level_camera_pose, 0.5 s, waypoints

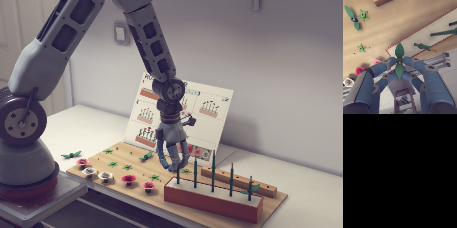R 4 664 1252, 6 100 2, 59 -2 -80, 12, tips 18 -14 146, 18 14 146, -18 11 145, -18 -13 145. Base. Camera 802, 0 37 93, 100 0 0
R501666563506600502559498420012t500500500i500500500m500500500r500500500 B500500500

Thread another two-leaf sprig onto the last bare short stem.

R501672563506600502559498420000t500503499i500496499
